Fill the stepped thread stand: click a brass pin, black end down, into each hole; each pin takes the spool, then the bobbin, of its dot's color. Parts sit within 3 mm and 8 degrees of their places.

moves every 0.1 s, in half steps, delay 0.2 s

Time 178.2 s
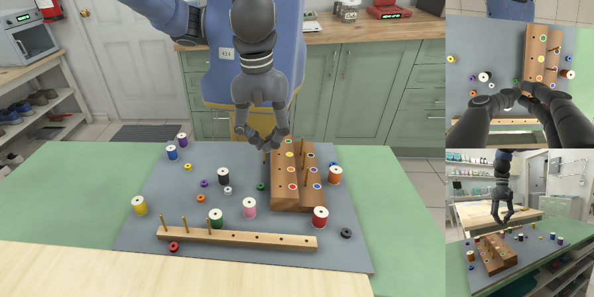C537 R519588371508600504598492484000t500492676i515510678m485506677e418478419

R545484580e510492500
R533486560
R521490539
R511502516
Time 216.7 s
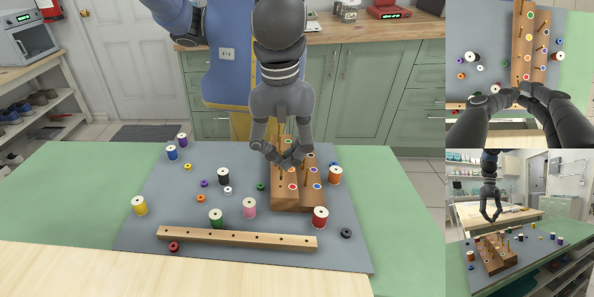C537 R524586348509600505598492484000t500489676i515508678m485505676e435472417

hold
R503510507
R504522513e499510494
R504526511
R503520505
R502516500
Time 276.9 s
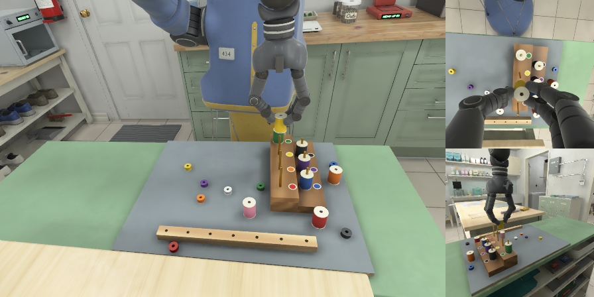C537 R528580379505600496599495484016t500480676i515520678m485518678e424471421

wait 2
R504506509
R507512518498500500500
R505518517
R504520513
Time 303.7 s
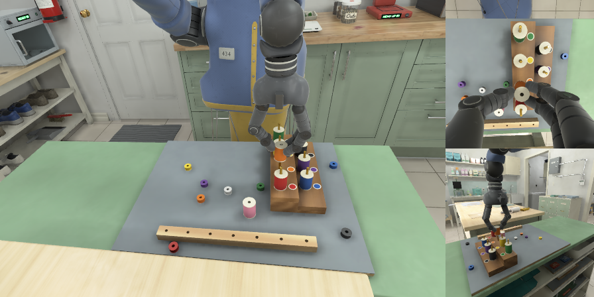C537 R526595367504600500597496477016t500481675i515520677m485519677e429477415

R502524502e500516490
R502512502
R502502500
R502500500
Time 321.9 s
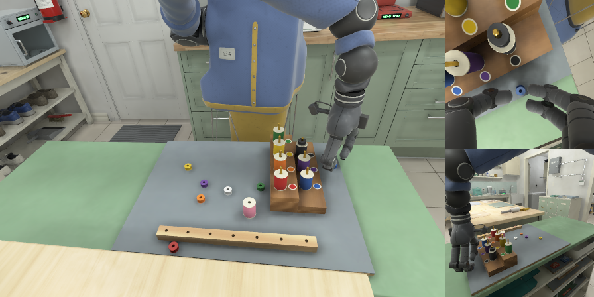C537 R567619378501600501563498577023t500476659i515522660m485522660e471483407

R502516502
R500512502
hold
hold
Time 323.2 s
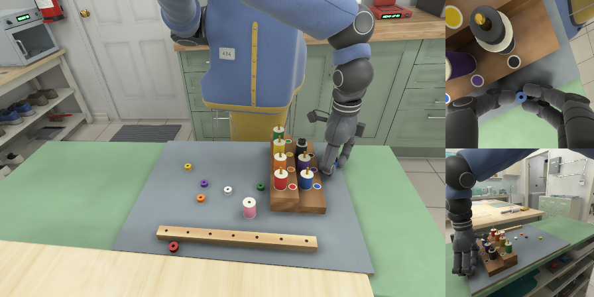C537 R567624379501600501563498577010t500482659i515514660m485514660e471486405

Rt500506497i500498498m500496498
Rt500504499i500499499m500498499
Rt500502499m500498499
R500494502t500502499i500498499m500497499
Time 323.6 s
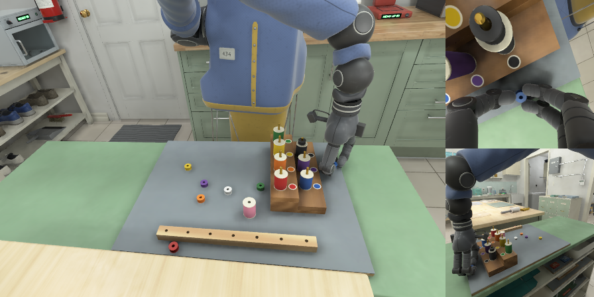C537 R567624379502600501563498577008t500483657i515514660m485514660e471486405

R500486502t500503498
R500480500e498486508
R495468495t500504498i500496498m500495498
R484450487500502498500t500504499
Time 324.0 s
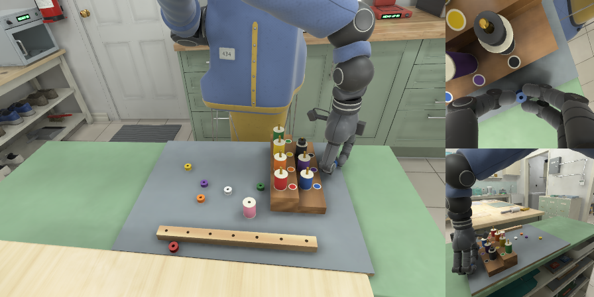C537 R566622378502600501563498577008t500483657i515514660m485514660e471484406

R467438473503504496500
R449434457505504497500i500496498m500495498
R440432445504504499500t500505498e447470520
R436434442504504499500i500495498m500494498e451470521
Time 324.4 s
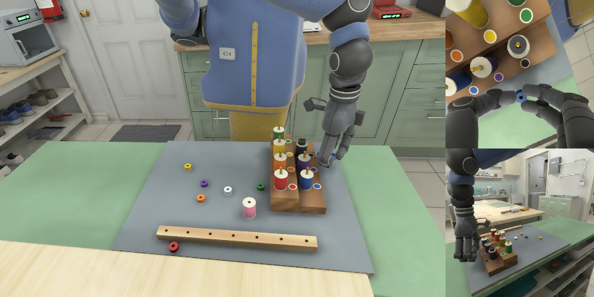C537 R559610372504600503565496576007t500483658i515513659m485513660e462479409

R440442445504504499500t500506498e456478516
R443452450504504499500m500494497e461486513
R457462461504504499500e472492509
R473474474502504498500t500506497i500494497e484494507
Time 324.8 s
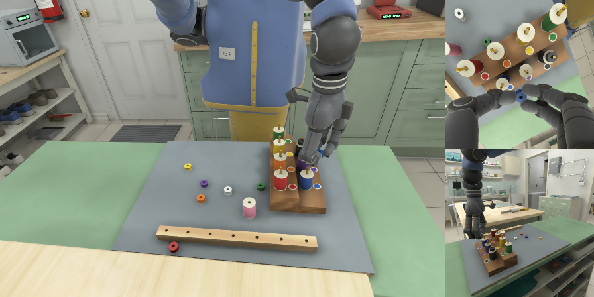C537 R546597360506600506567492574007t500483658i515513660m485513660e452473413

R486490489e492500500
R496506497e499510494
R502512500e504510493
R504510503
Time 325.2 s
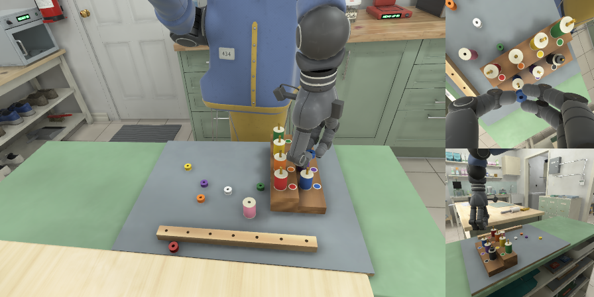C537 R541595356507600507568490573007t500484658i515513660m485513660e449473414

hold
hold
hold
hold
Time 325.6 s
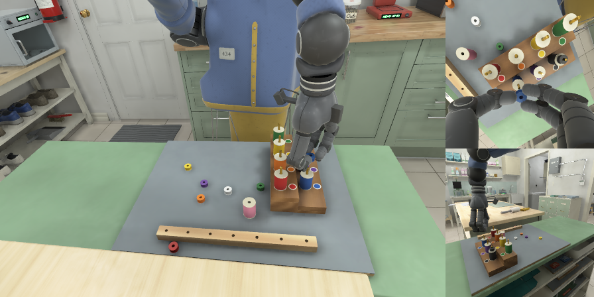C537 R541596357507600507568491573007t500484658i515513660m485513660e449473414

hold
R500510502
R498522502
R498526502
R500524502
R502518502
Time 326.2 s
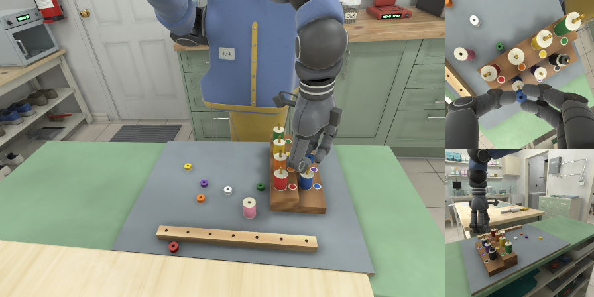C537 R541600356507600507568491573007t500484658i515513660m485513660e449476412

R502512502
R502506502
hold
hold
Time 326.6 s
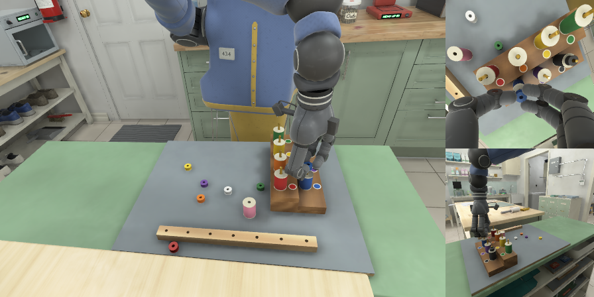C537 R541604357507600507568490573007t500484658i515513660m485513660e449478411

hold
R502508500
R502518500
R502518500
R502512502
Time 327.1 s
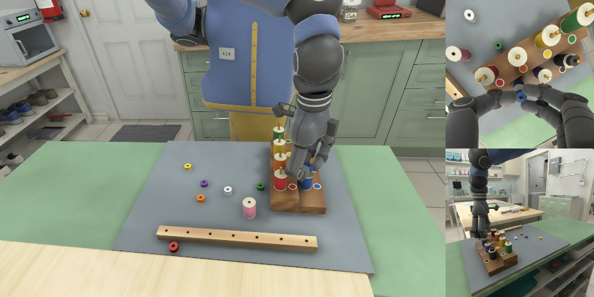C537 R541605357507600507568491573007t500484658i515513660m485513660e449479410

R502504502500500498500
hold
hold
hold
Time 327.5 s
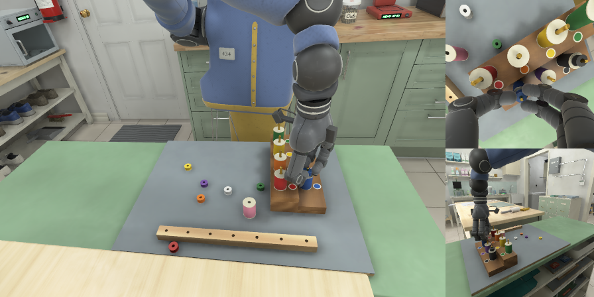C537 R541608357507599507568490572007t500484658i515513660m485513660e448481409

hold
R504500501
hold
hold
hold
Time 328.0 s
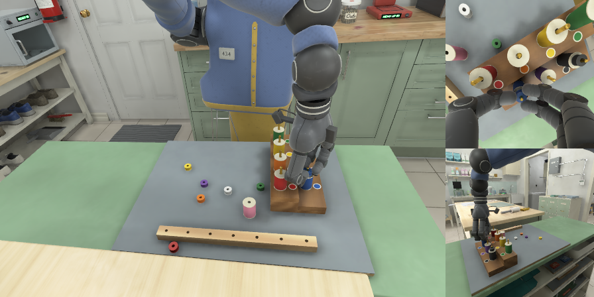C537 R541608356507599507568490572007t500484658i515513660m485513660e448481409

Rt500503499i500497499m500497498
Rt500500501i500499500m500499500
Rt500498500i500502500m500501500
Rt500497500i500503500m500503500
Rt500496500i500504500m500504500
Rt500493501i500508500m500508500
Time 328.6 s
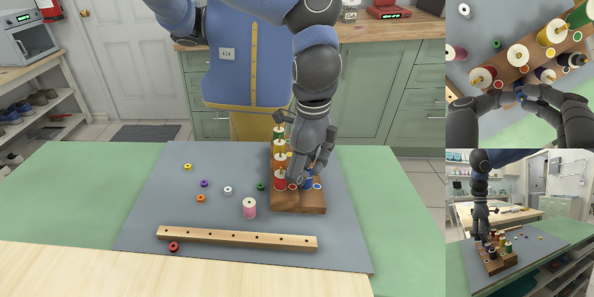C537 R541607356507599507568490572009t500483658i515514660m485514660e448481409

Rt500492502i500508500m500507500
Rt500492502i500505500
Rt500493502m500502500
Rt500499501
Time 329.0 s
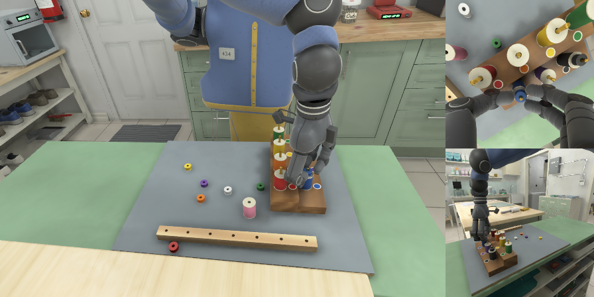C537 R541608356507599507568490572022t500477657i515522660m485521660e448481409

R502494502t500503500
R502484502
R502470502e506482511
R502454502
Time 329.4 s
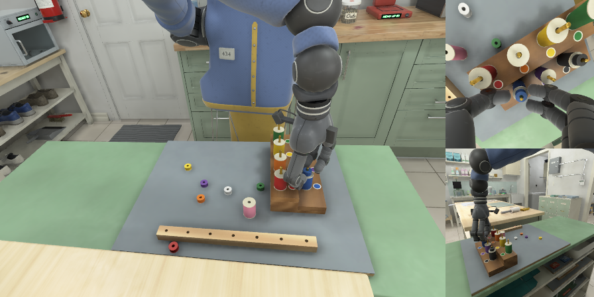C537 R541607357507599507568490572025t500475659i515522660m485522660e448480409

R493448505500504502500
R480452508500512502500
R460464518500520502500
R435476528500526502500
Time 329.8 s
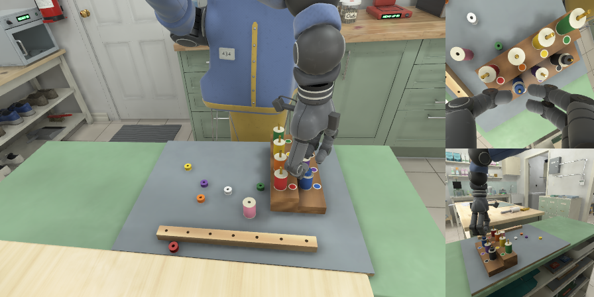C537 R540598357507600506570490571024t500476659i515522660m485522660e446474414

R418490535500530502500e412496521
R409502539500532502500e407500524
R406512540500530502500e407506524
R407520538499530504500e409512525
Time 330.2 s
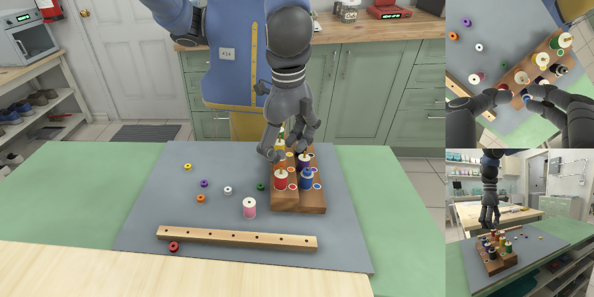C537 R525594363507600504583492555024t500476659i515522660m485522660e427472419

R409522537499530504500e415516526
R409526539499530504500e415518528
R409528539501530504500e417520528
R407530538501530504500e420520531
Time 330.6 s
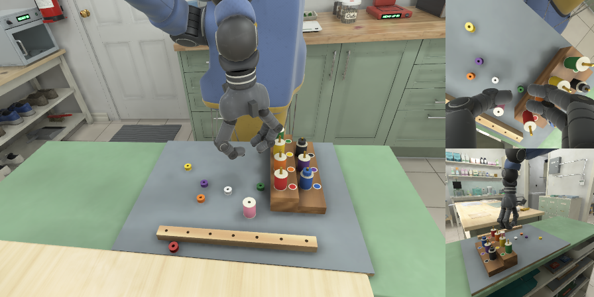C537 R504599372507600501594493534024t500476659i515522660m485522660e407475426

R409530539501530504500e422520535
R409528539501530504500e421522539
R415528538500530502500e427524538
R420528535499532504500e434524536
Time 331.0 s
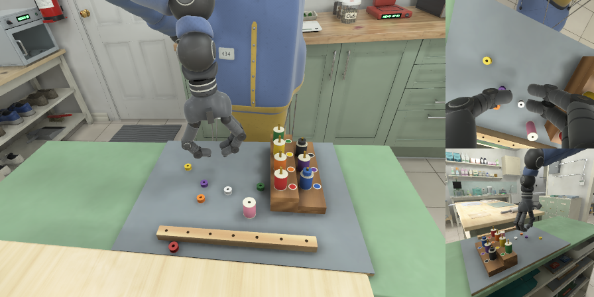C537 R482606381505600500599495511024t500476659i515522660m485522660e389479434

R435528528501528504500e452522525
R458526518501522504500
R480524510502514502500
R495520503
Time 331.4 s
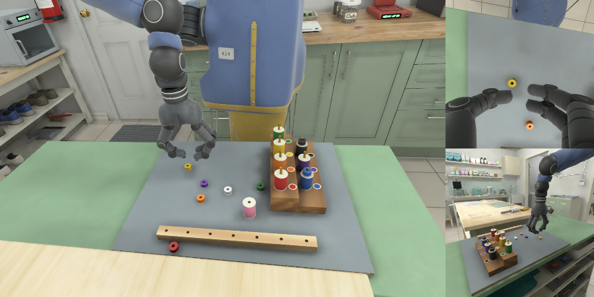C537 R466613388503600499599497489024t500476659i515522660m485522660e378484441

R502514500500502502500
R502508500
hold
hold
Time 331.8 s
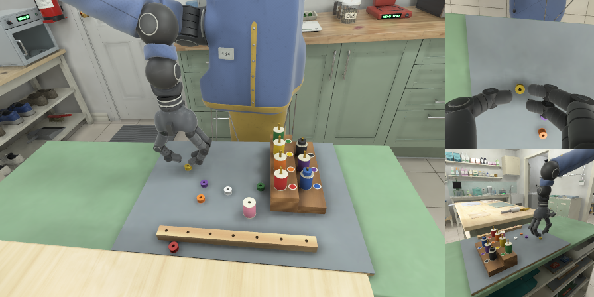C537 R464617388502600500599498484024t500476659i515522660m485522660e377486439

hold
hold
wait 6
R504508501
R505520503
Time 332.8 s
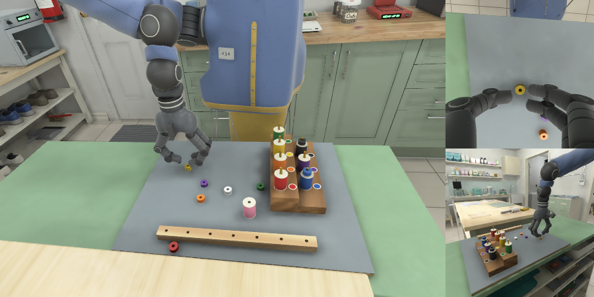C537 R464617388502600500599498484024t500476659i515522660m485522660e377486439

R504524503
R502522500
R502516500
R502510502e496506497
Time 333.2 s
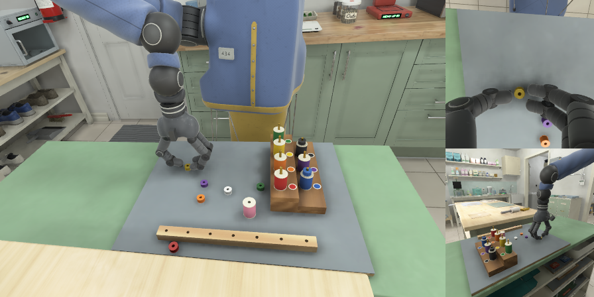C537 R464623388502600500599498484024t500476659i515522660m485522660e377490437

Re498502502
R502498500500500500500
hold
hold
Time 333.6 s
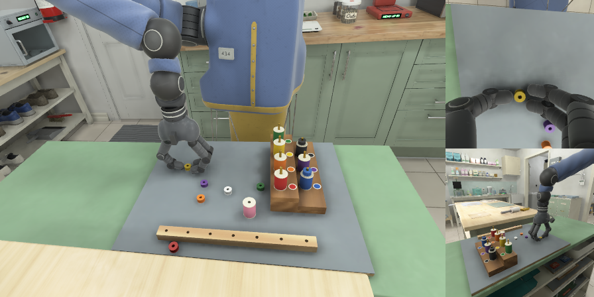C537 R464624388502600500599498484023t500476659i515522660m485522660e378490436

R502500502t500504500i500496500m500496500
Ri500495500m500495500
R504500501t500504500i500495500m500495500
R504500501t500503500i500495500m500495500
R502498500t500503500i500495500m500495500
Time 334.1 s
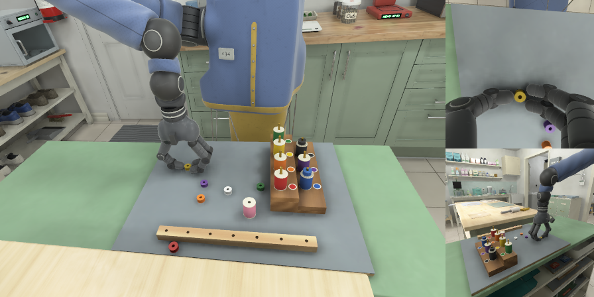C537 R464624388502600500599498484017t500479658i515519660m485519660e378490436

R502494500t500503500i500495500m500495500
R502486500t500503500i500495500m500495500
R506474501t500499500i500499500m500499500
R518442502t500502498i500498498m500498498e505468517
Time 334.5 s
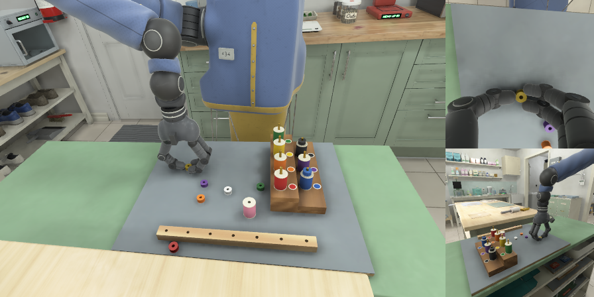C537 R464624388502600500599498484010t500482659i515514661m485514660e377490437

R535414499500500498500t500505497i500496497m500497497e516452522
R566418495t500507496i500495497m500495497e535456501
R591442492500500498500e554472474
R606466489501500496500t500506497i500494497m500494497e565484460
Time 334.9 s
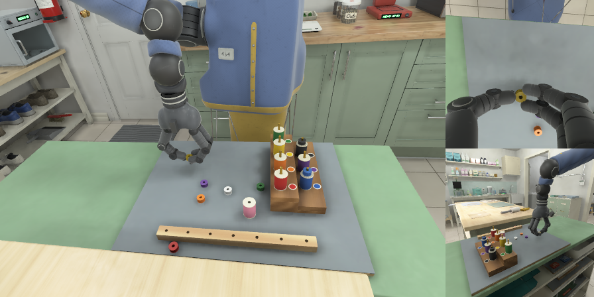C537 R470610388503600499599497484008t500483658i515513660m485513660e382481439

R610480491m500494498e566492454
R610484491499500496500e569498453
R610484491e570498455
R610484491499500496500e574500458
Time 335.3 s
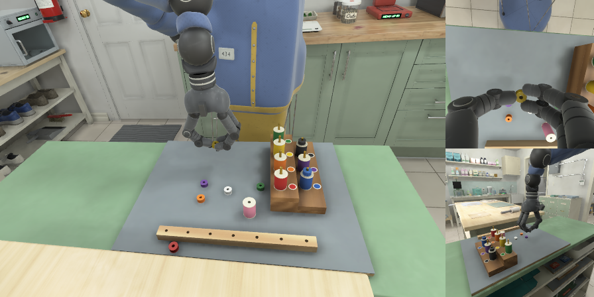C537 R493603385505600500599495484007t500483658i515513660m485513660e399477429

R610480491e573500462
R602462492499500496500e566490476
R591444494499500496500t500505498m500495497e555480491
R564440496499500496500t500506498e536478501
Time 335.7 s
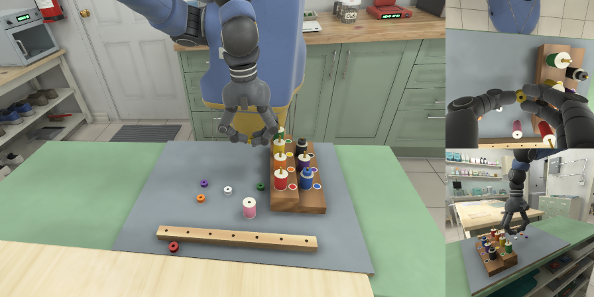C537 R517599383507600499598493484007t500483658i515513660m485512660e417475422

R541452498
R521478498
R506506499m500494497
R502512500
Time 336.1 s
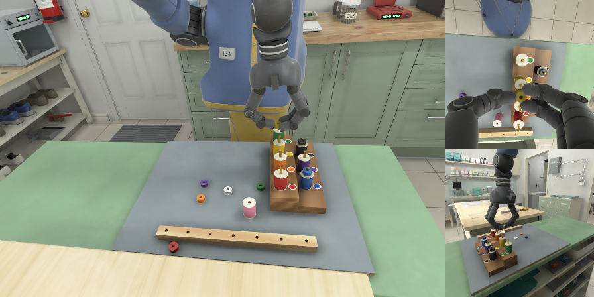C537 R529588381509600498598491484007t500483658i515513660m485512660e423471422

R502506502
hold
Rt500504499i500495498m500496498
R502498500
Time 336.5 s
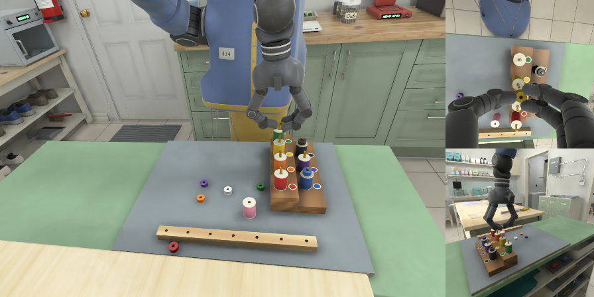C537 R529590381509600499598491484007t500483658i515513660m485512660e423472421

hold
Rt500504498
hold
hold
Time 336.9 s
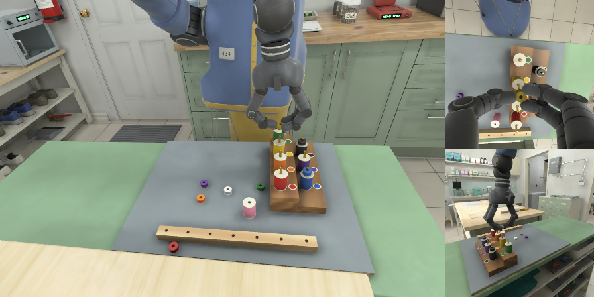C537 R529590381509600498598491484007t500483658i515513660m485512660e423472421

R503510505500500498500
R503522507
R501526504
R504524501
R504518501
